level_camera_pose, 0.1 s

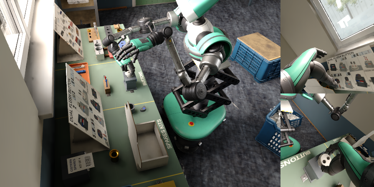R -64 927 1140, 20 98 -2, 68 -15 -72, 40, tips 15 18 125, 23 71 126, 6 74 125, -10 43 56, -22 42 51. L -64 664 910, -57 79 -22, 64 60 48, 96, tips 15 12 123, 21 -106 124, 4 -106 125, -13 -107 122, -28 -104 102. Base. Camera 1047, 0 70 71, 100 0 0
R484732535520598498568485428040t500500500i500500500m500500500r500500500l500500500 L484666478443579478564560548096t500500500i500500500m500500500r500500500l500500500 B500500500

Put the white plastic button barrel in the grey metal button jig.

R484732535520598498568485428025t502527493i499488497m500485494
